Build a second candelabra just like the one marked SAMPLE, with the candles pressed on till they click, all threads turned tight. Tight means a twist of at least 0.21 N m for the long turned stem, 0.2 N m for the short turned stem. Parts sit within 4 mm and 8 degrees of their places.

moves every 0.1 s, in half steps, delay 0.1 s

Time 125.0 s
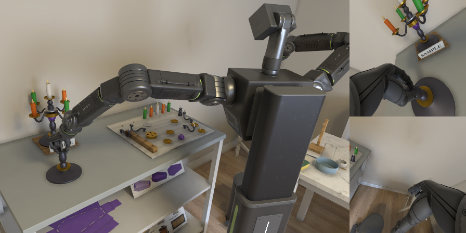C524 R638592621500600500475500597081t513490603i518589604m503590605r489590602l476588586e695534545 L399656484499600499592500461014t517474603i520448604m505448604r491464547l481465543e474568452

hold
L502508501502502499500
Lt493471486i499509497
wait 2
L501508498502516499500
L501510498502530499500
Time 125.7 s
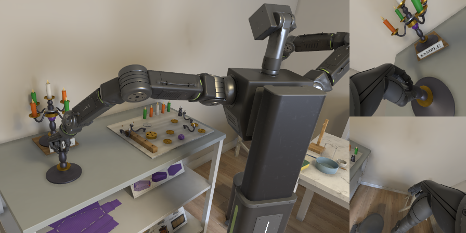C524 R638592621500600500475500597081t513490603i518589604m503590605r489590602l476588586e695534545 L399656484500600499592500460014t517474603i520449604m505448604r491464547l481465543e474568451

L501510498504530499500t492471486i498508497m500512495
L501510498504522499500
hold
hold
hold
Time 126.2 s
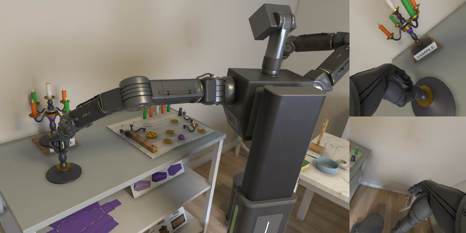C524 R638592621500600500475500597081t513490603i518589604m503590605r489590602l476588586e695534544 L399657484499600499586500449014t513475604i520449604m505448603r491464547l481465543e476575446

hold
L502504499505496497500t496478491i499506498m500508497
L502500501505492497500t498492498i500502499m500503499
L502498501505492497500t500501500i500499500m500499500
Lt500501500i500499500
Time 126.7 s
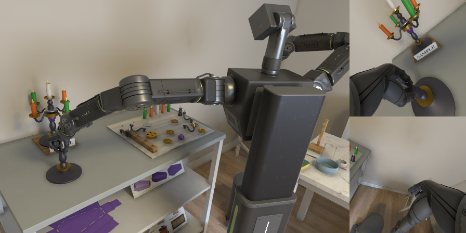C524 R638592621500600500475500597081t513490603i518589604m503590605r489590602l476588586e695534544 L399656484499600499586500450015t513475604i520448604m505448603r491464547l481465543e476574447

L501496498t500501499i500498500m500498500
L501492498502498501500t500501499i500497500m500497500
L501486496t500506499i500494500m500493500r500501501l500501501
L503478497t500511500i500488501m500488501r500500503l501502502
L502472499t500511500i500490501r500500504l501503503
